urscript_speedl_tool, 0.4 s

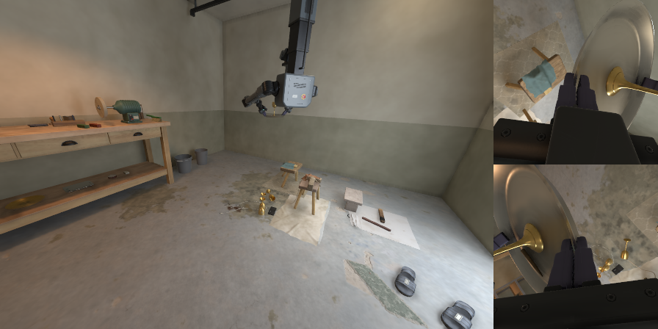R 510 160 2391, -65 75 -6, 72 65 24, 6. L 252 166 2301, 46 69 55, 71 -66 23, 7. Base. Camera 1156, 1 36 93, 100 -3 0

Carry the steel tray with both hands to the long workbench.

speedl(in_tool([0.000, 0.000, 0.000, 0.00, 0.00, 0.00]), a=5) # right
rq_move(255) # right
speedl(in_tool([0.000, 0.000, 0.000, 0.00, 0.00, 0.00]), a=5) # left
rq_move(255) # left
set_base([-0.067, 0.186, 0.391])
